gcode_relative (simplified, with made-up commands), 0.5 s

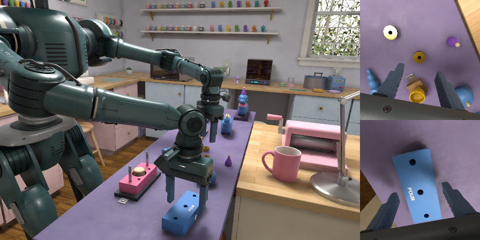R 576 -157 843, 0 0 -100, -99 14 0, 74. L 546 175 896, 0 0 -100, 70 -71 0, 54. Base. Camera 732 -670 1212, -31 90 -29, 94 34 3

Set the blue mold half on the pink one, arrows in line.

T1 G91 G1 X-0.8 Y0.1 Z-22.2
